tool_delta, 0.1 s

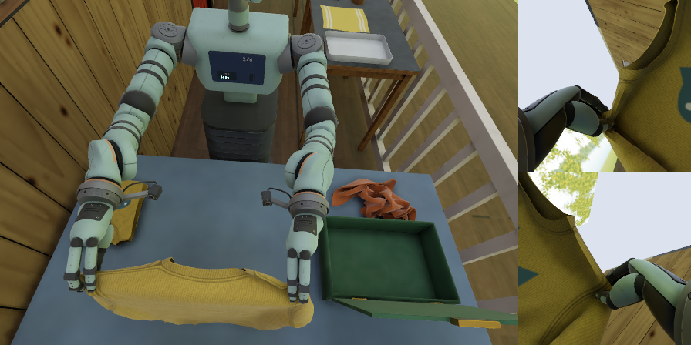R -223 411 63, -4 54 -84, 15 -83 -54, 0, tips 12 37 102, 17 46 105, 3 46 104. L 76 412 52, -3 55 -84, 19 82 53, 0, tips 12 -37 103, 17 -48 104, 3 -48 104. Base. Camera 1697, 4 85 53, 100 -5 0

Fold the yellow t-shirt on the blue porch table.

R503479515499500500500t502513494i500488495m501497499 L503520516501500500500t503488494i500510496m500503498 B500500500
